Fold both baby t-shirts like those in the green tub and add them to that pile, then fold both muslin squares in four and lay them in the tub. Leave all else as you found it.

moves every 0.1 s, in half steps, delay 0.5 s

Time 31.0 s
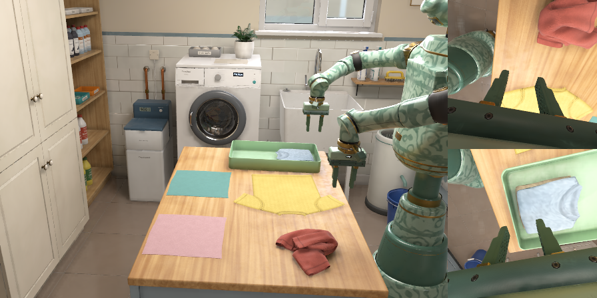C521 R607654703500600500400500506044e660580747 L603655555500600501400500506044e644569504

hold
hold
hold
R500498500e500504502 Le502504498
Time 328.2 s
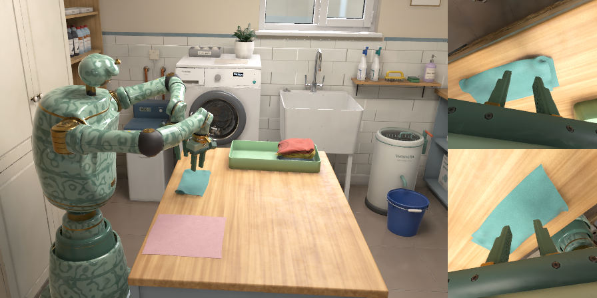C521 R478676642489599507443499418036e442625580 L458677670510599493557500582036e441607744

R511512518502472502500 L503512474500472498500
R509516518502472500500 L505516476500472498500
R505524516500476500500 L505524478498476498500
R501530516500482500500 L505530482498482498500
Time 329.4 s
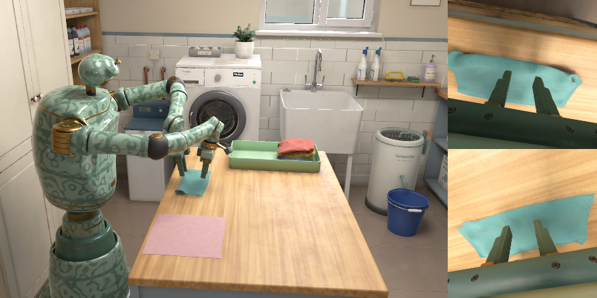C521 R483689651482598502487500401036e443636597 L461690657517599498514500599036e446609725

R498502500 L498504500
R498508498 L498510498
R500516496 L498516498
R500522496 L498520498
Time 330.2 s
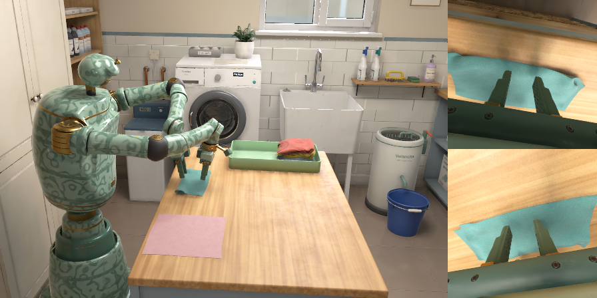C521 R483692650483598502487500401036e443637597 L461692657517599498513500599036e446611724

R500506500
hold
hold
R500506500500500500490 L500506500498500500490
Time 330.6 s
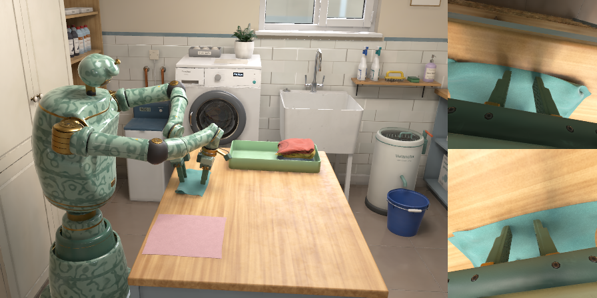C521 R483697650483598502487500401036e442640597 L461697656517599498513500599036e447614723

R500506500500500500490 L500506500498500500490
hold
hold
hold
hold
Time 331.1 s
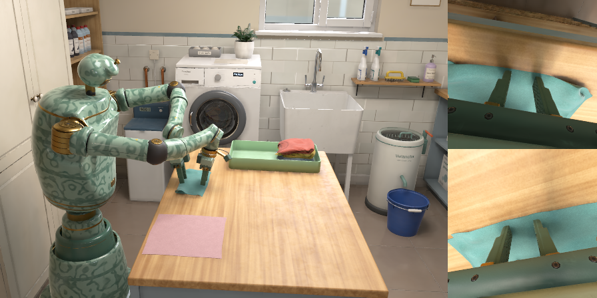C521 R483697650483599502487500401034e442640597 L461697656517598498513499599034e447614723

R500506498500500500490 L498506500500500500490
hold
R500506498500500500497
R500506498500500500492
hold
R500506500500500502508
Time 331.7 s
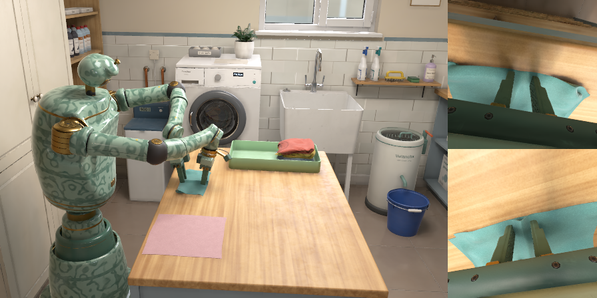C521 R483697650483599502487500401017e442640597 L461697656518598498513500599018e447614723

hold
hold
hold
hold
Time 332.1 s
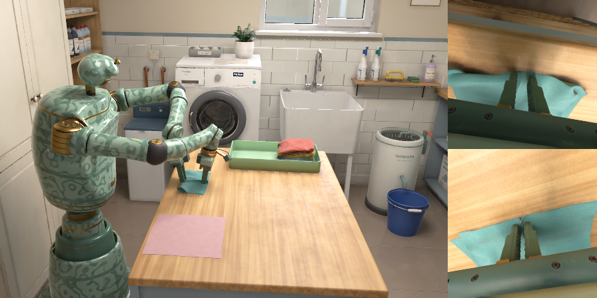C521 R483697650483599502487500401013e442640597 L461697656518598498513500599018e447614723

R500506498500500500492 L500506500500500502491
R500506498500500500492 L500506500500500502491
R500506498500500500493 L500506500500500502494
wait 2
R498506500500500500495
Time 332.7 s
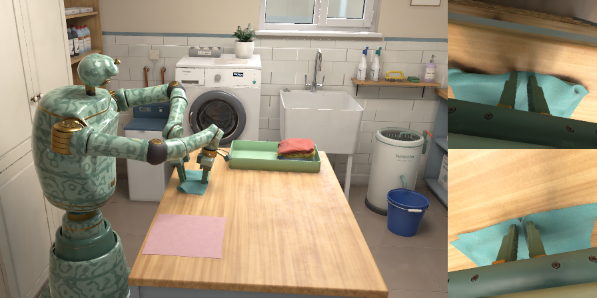C521 R483697650483599502487500401014e442640597 L461697656518598498513500599012e447614723

hold
R500506500
hold
hold
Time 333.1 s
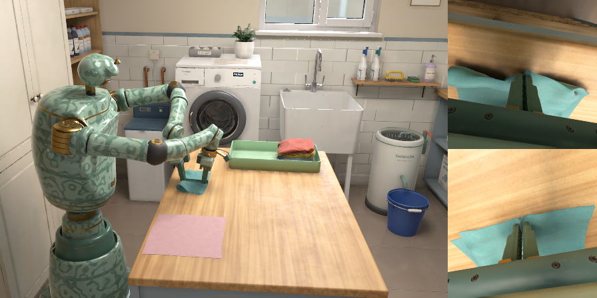C521 R483697650483599503487500401004e442640597 L461697656517599498513500599003e447614723

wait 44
R494504500498500500516
R488504501
hold
hold
hold
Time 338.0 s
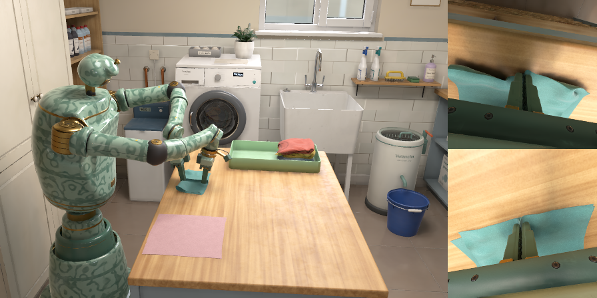C521 R483697650483599503487500401002e442640597 L461697656517599498513500599003e447614723

hold
hold
R494504498500500502518
R490504500
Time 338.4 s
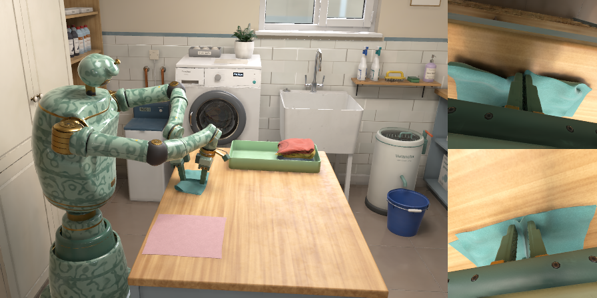C521 R482696650484599502487500401018e442640596 L461697656517599498513500599003e447614723

R488504501
R488504501
hold
hold
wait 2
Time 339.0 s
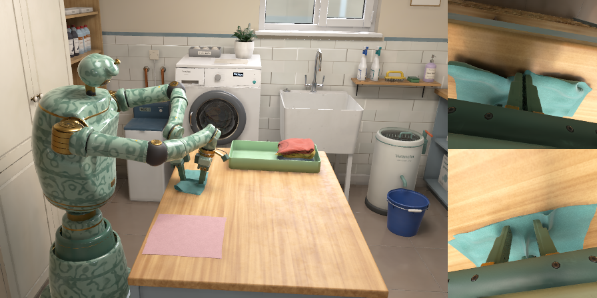C521 R480696650483599502487500401036e442640595 L461697656517599498513500599003e447614723

R498498500
R500490500
R506490498
R512494497
R520496499
R522498499
R514500499
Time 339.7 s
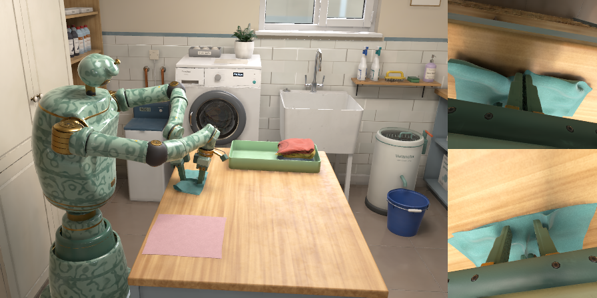C521 R479696650483599502487500401036e442640594 L461697656517599498513500599003e447614723

hold
hold
hold
R496500500500500490500 L500502500498500490500
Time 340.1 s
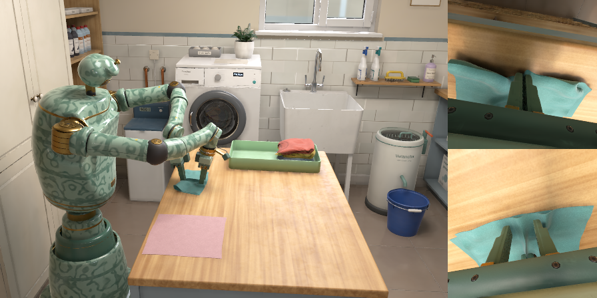C521 R483695650483598502487500401036e442639597 L461697656517599498513500599003e447614723

R494500500499500482500 L500500500497500482500
R496504498497500480500 L500498500497500482495
R498508500497500482500 L498498500497500484500
R498512502499500488500e499502484 L498498502497500488500
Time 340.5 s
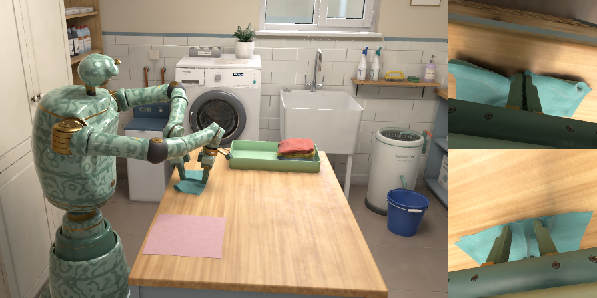C521 R484695650483598502487500401036e442639598 L461697656517599498513500599003e447614723

R498514500500500492500 L500500500500500494500
R500510498 L500500500
hold
hold
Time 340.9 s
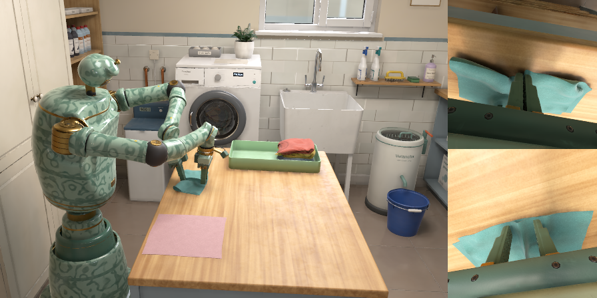C521 R483696650498600500487500401036e442640592 L461697656530595496514500599002e447612723

hold
R500508500500500500494
hold
hold
